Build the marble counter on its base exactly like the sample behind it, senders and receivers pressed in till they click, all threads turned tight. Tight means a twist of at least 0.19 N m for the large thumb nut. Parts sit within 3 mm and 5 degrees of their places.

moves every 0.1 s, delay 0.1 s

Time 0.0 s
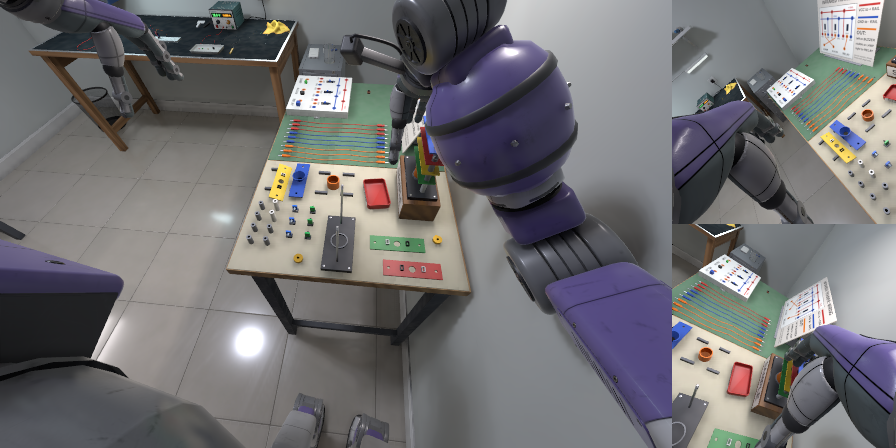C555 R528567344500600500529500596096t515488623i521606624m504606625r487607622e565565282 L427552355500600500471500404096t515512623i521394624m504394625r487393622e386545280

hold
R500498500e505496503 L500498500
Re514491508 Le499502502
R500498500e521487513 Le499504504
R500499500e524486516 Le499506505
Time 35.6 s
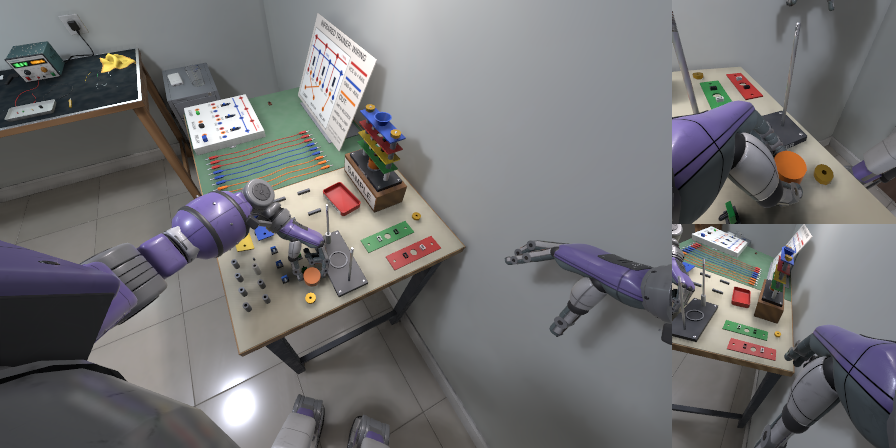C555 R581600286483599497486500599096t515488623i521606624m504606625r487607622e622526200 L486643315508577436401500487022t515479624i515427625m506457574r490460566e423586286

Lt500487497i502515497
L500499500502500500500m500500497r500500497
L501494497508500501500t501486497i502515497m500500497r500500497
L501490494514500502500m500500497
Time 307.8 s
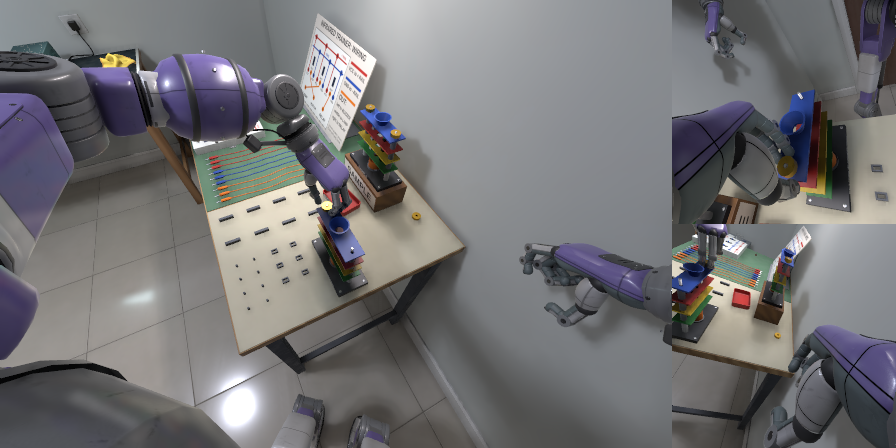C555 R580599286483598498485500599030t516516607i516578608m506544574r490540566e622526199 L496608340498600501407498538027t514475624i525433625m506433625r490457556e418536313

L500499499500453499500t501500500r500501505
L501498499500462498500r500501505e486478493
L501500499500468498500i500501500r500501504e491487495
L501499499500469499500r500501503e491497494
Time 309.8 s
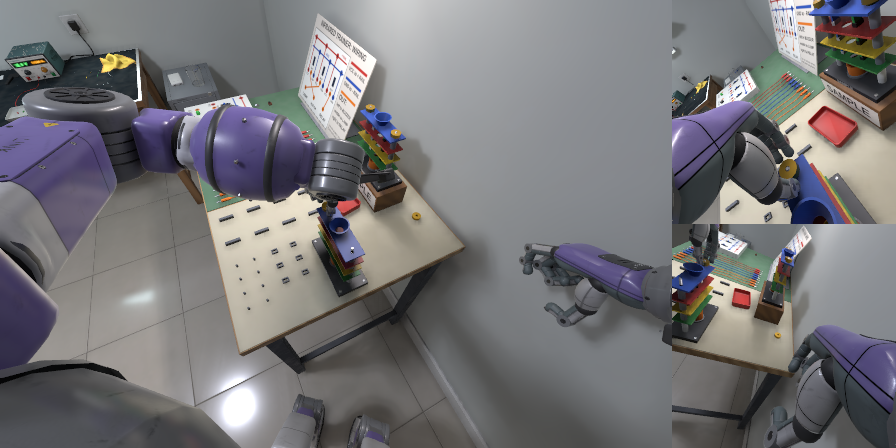C555 R580599286483598498485500599030t516516607i516578608m506544574r490540566e621526199 L496607340500600501531501405027t515474624i524433626m506432625r490460566e429546316

L500501500499501500500t500495500i500506500m500504500
L501501500499504500500
L501501501500511500500t500501500i500506500m500504501
L500501501500519500500i500506500m500504501e484491496
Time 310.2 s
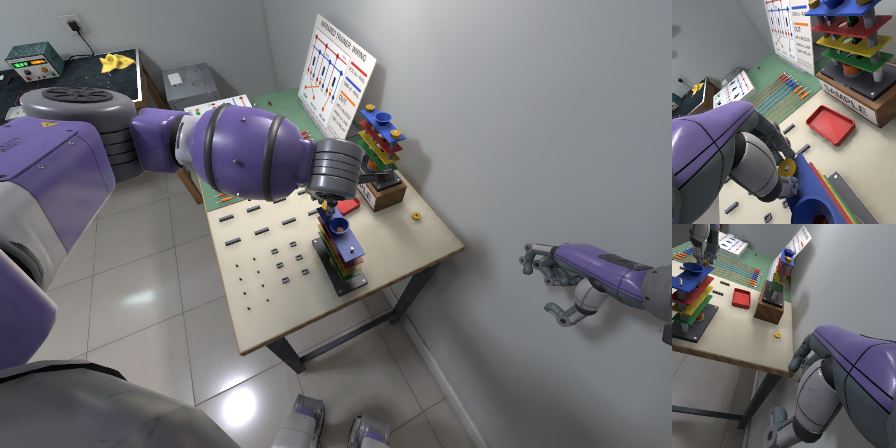C555 R580599286483598498485500599030t516516607i516578608m506544574r490540566e621526199 L496608340500600500525500403020t515473625i524438626m506436625r490460566e428546316

L499501500500532500500i500501500m500505500
L499500500499543500500m500506499
L500501499499550499500m500506499e462483484
L500500498500553499500t500494499i499506499m500502499
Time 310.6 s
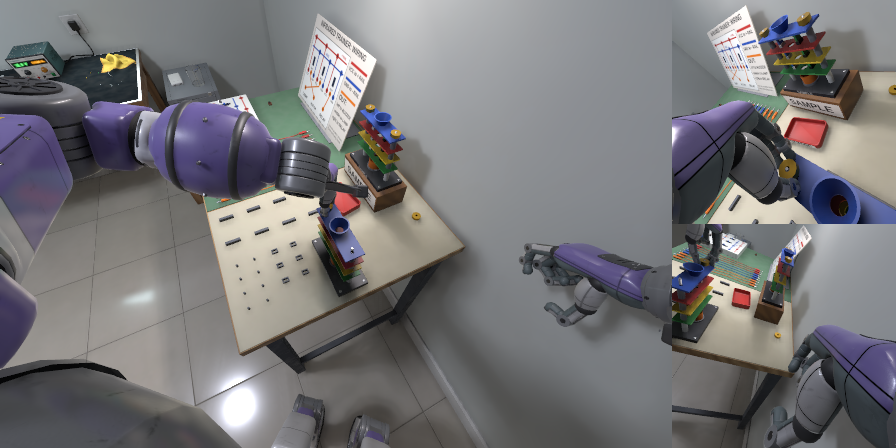C555 R580599286483598498485500599030t516516607i516578608m506544574r490540566e622526199 L496608340499600499470499405019t515474625i524438626m506442626r490460566e416540312

L501500498500551499500t501489498i499509498m500503498r500500498
L501500497499547499500t501484496i498512497m499506497r500500497e487478494
L501500498499543499500t501486496m499507496
L500500498499537499500i497511496r500500497
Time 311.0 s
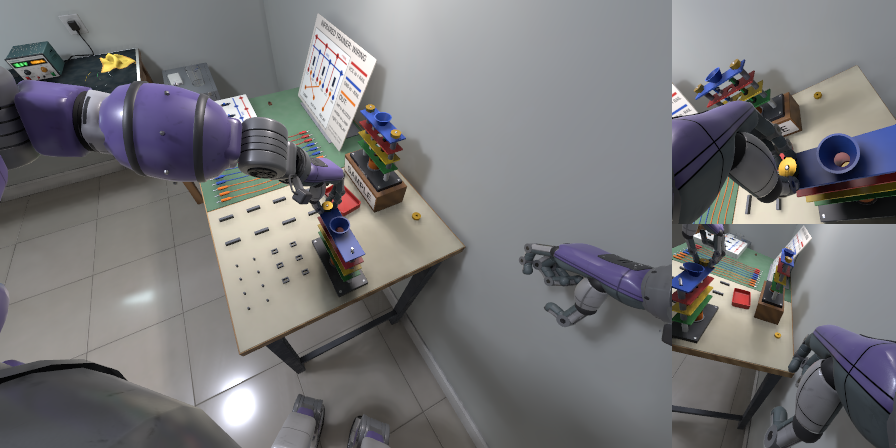C555 R580599286483598498485500599030t516516607i516578608m506544574r490540566e621526199 L496608340499600500416499445016t514471624i525439627m506441625r490459563e409531309

L500500499499531499500r500500497
L499500499499529500500
L499500500500531500500t502488497r500500497e505510503
L500500499500534500500e504526501
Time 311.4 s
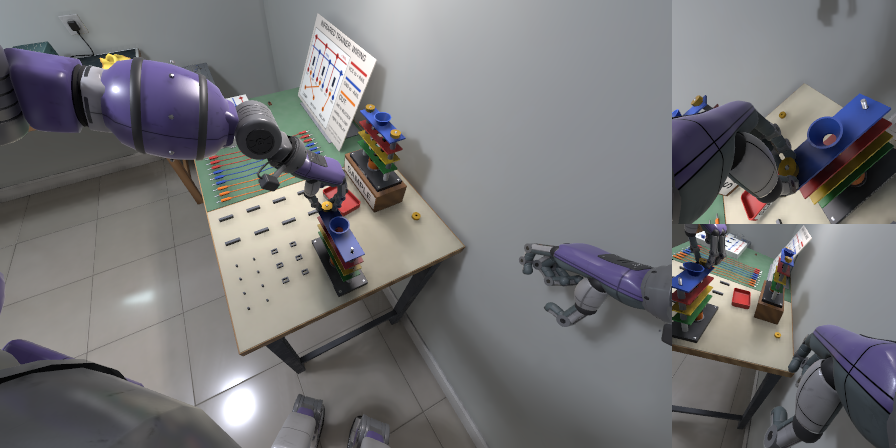C555 R580599286483598498485500599030t516516607i516578608m506544574r490540566e621526199 L496608340499600500401499486016t515471624i524439626m505441625r490459560e411529310

L499499499499537500500
L499499499499543500500i498512496m500506498r500499498
L499500499499549500500
L499500499499553500500
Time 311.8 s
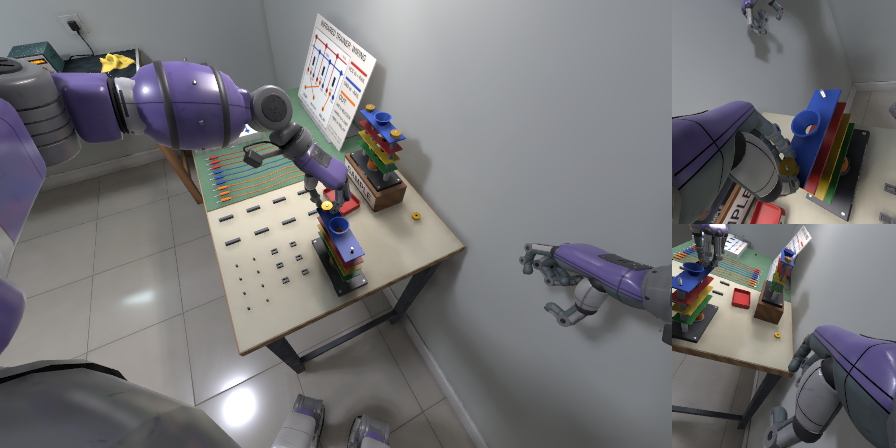C555 R580599286483598498485500599030t516516607i516578608m506544574r490540566e621526199 L496608340500600500410500544016t515470624i524438626m505441625r490459557e419538314

L499500499499555500500m501507497r500499499
L499500500500554500500e549502517
L498499500500554500500
L498499500500554501500e549494511
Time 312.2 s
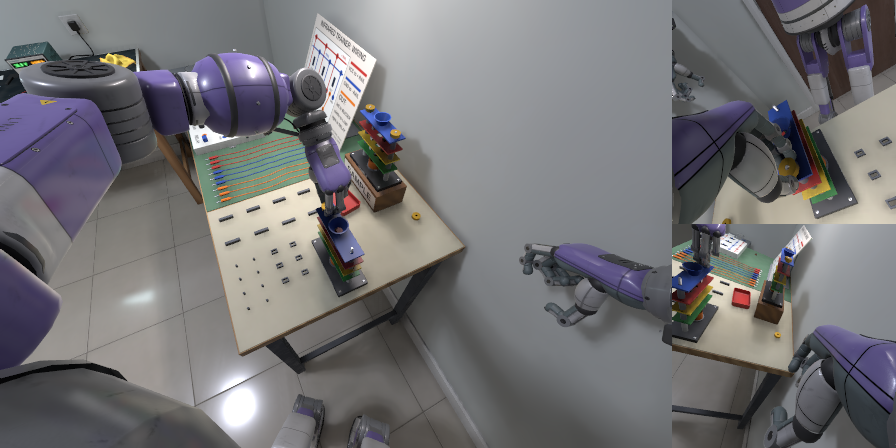C555 R580599286483598498485500599030t516516607i516578608m506544574r490540566e621526199 L496608340501600500467501594016t514470624i525439626m506440625r490458557e438540320

L498499501500553501500
L498499501501539501500
L498499501501519501500
hold
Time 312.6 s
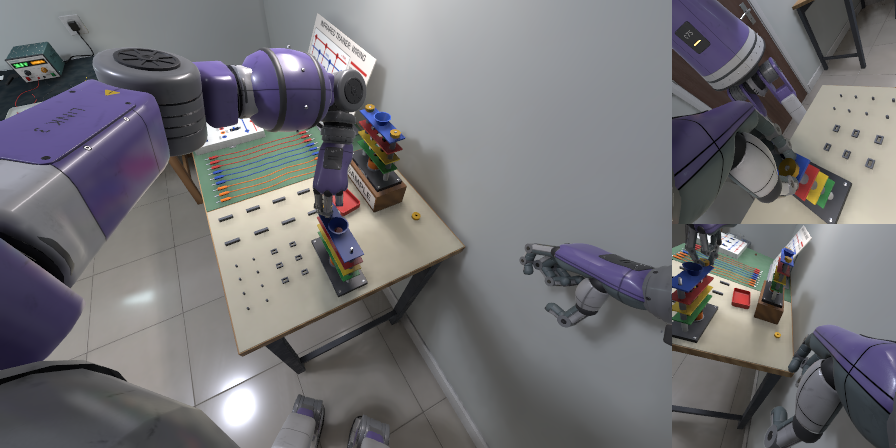C555 R580599286483598498485500599030t516516607i516578608m506544574r490540566e621526199 L496608339500600499521501598016t514471624i525439626m507441625r490458556e450539321

hold
L498499503501490501500t503489497i498510497r500499499e495496500
L498499503501478501500t502495499i499504499m500503499
L498499503501465500500t501500500i500499500m499500500r500501500
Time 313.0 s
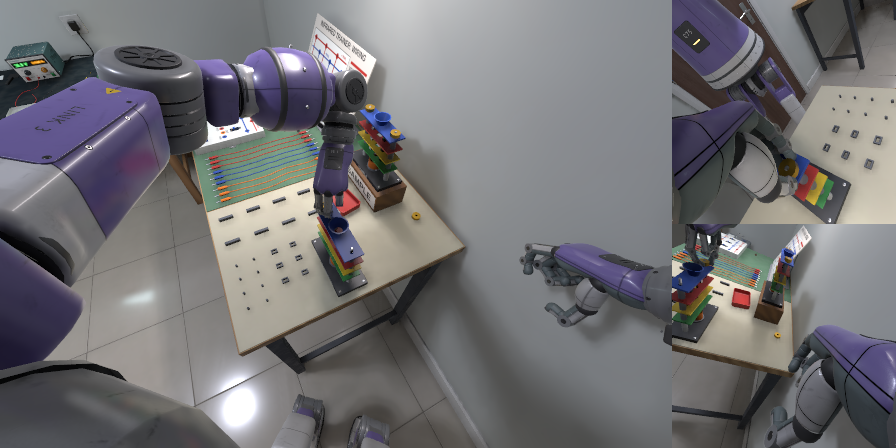C555 R580599286483598498485500599030t516516607i516578608m506544574r490540566e621526199 L496608340499600500508500600016t513470624i525439626m507439626r490457556e449538321

L498499503501454500500t501502500m500500499r500501501e461500495
L498499502501447500500t501503500i500499499m500500499
L500500502501444499500t500503500i499499499m500501499
L501500502501443499500t500504500i499497500m500500499e448496483
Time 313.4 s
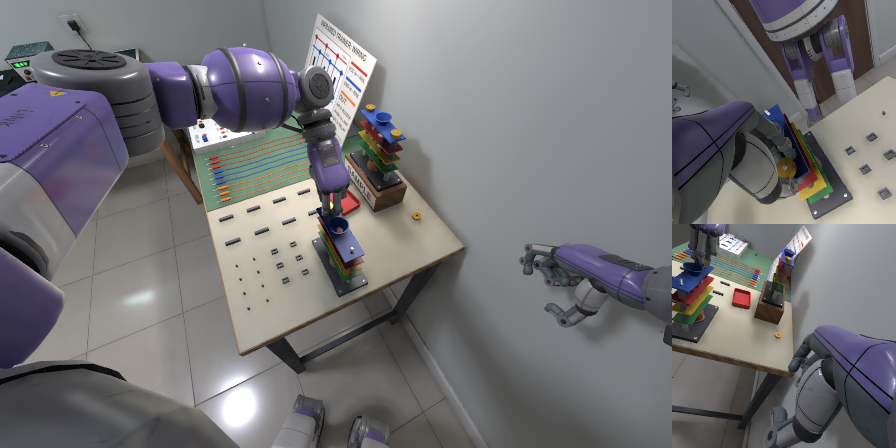C555 R580599286483598498485500599030t516516607i516578608m506544574r490540566e621526199 L496608340499600501443499582023t514473624i525436626m507434626r490458557e431539318

L500500501500443499500i499494499m500497498r500501504
L500499501500443499500t501500500i499495499r500501505e456488481
L500500500501445498500i499497499r500501505e464481483
L501498500501453498500i499499500r500501505
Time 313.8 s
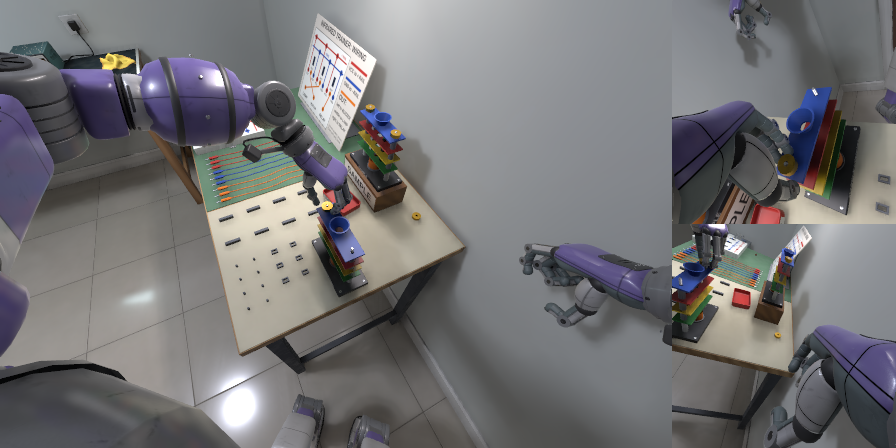C555 R580599286483598498485500599030t516516607i516578608m506544574r490540566e622526199 L495608340498600500404497527029t514475624i524431625m507432625r490459561e418536313

L501498499500461498500i500501500m500501500r500501504
L502499498500467498500i500502500
L501499498500468498500m500501501e491498494
L501499499500468499500r500500501
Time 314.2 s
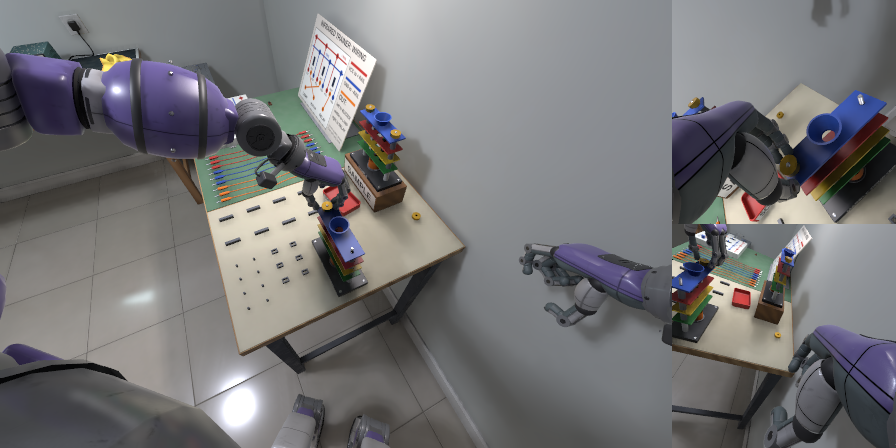C555 R580599286483598498485500599030t516516607i516578608m506544574r490540566e621526199 L496608340499600500405499468027t514474624i524432625m507433625r490460565e410529309

L500500500500468500500
L501499500501466500500
L501500500501457499500
L501500501501449499500
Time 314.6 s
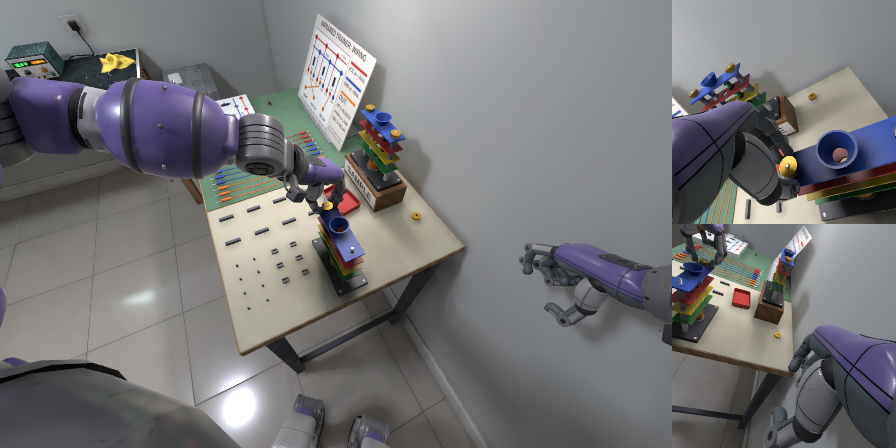C555 R580599286483598498485500599030t516516607i516578608m506544574r490540566e621526199 L496608340499600500427499432027t514474624i523432625m507433625r490460566e409533308

L501499501501445499500e528519515
L501499501501444500500
L501500501501446501500
L500500500500450501500e544516515
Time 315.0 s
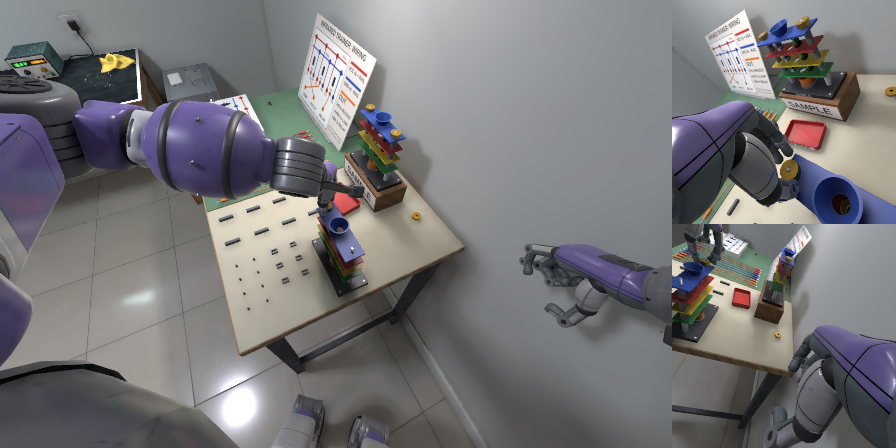C555 R580599286483598498485500599030t516516607i516578608m506544574r490540566e621526199 L496607340500600500494500400028t514475624i523432625m507433625r490460566e418541312

L500500499500468501500t501499500
hold
L500501499500498501500t501498500
hold
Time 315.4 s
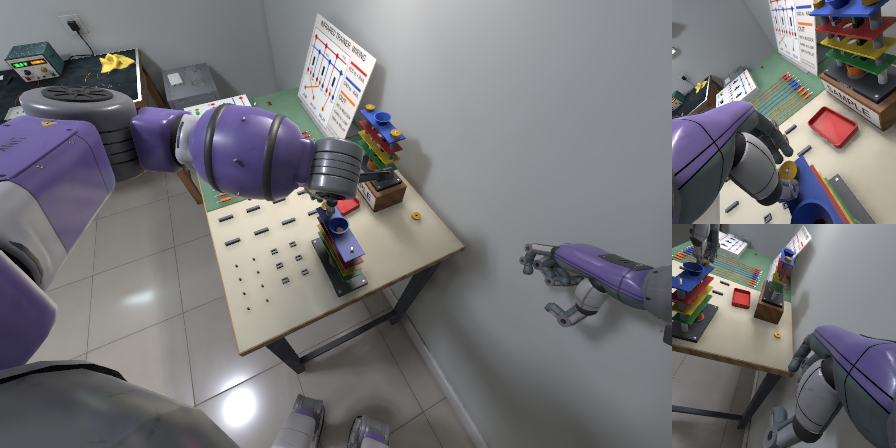C555 R580599286483598498485500599030t516516607i516578608m506544574r490540566e621526199 L496607340500600501532501405027t515475624i523432625m507433625r490460566e429546316

hold
L501501500499502500500t501500500i500502500m500504500
L501502499499505500500t500501500i500504500m500505500
L500501499499513500500m500506500
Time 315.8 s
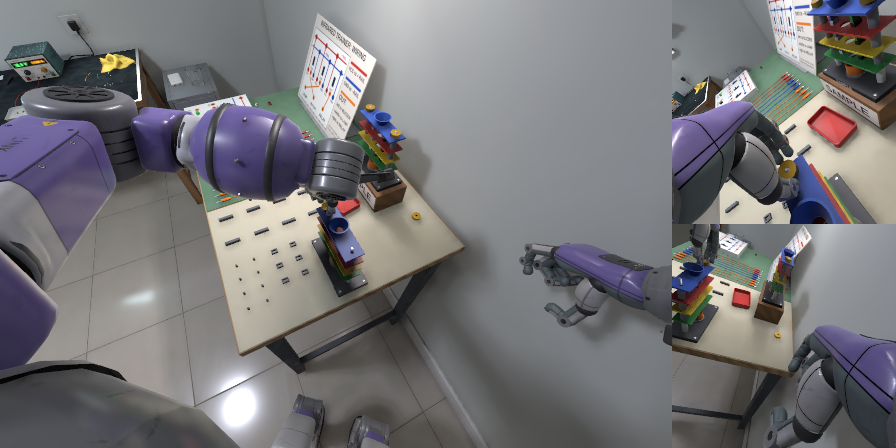C555 R580599286483598498485500599030t516516607i516578608m506544574r490540566e621526199 L496608340500600500530500405025t515474624i523433625m507435626r490460566e429546316

L500500499500522500500i500504500m500506500
L500500500500535500500i500504500m500501499
L501500500500545500500i500504500m500500499e465484487
L501500499499551499500i500504500
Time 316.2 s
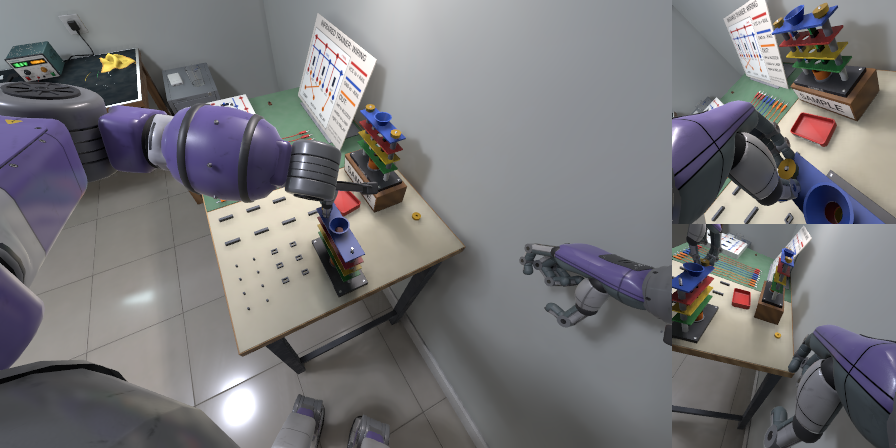C555 R580599286483598498485500599030t516516607i516578608m506544574r490540566e622526199 L496608340499600500484500401022t515475624i524438625m507438625r490460566e419542313

L500500499499553499500i500505500
L499500499499550499500t500495499i500501499m500502499e476480488
L499500499499546499500t501490498i499504498m500504498r500500498e489475496
L500500499499541499500t501486497i498506498m499507498r500500497
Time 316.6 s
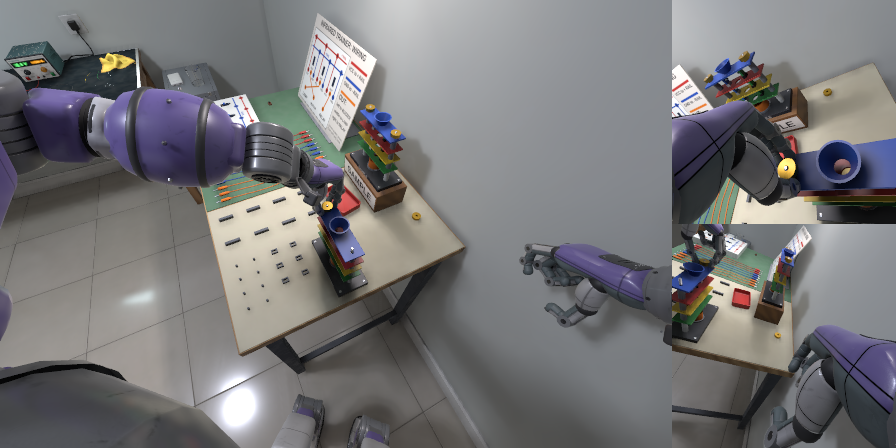C555 R580599286483598498485500599030t516516607i516578608m506544574r490540566e622526199 L496608340499600500428499430020t515473624i524438626m507438625r490460566e410536309

L500500499499535499500i498508498m499507498r500500497
L500500500500530499500r500500497
L499500501500528500500m500507497r500500497
L499500501500531500500r500500497e505513502
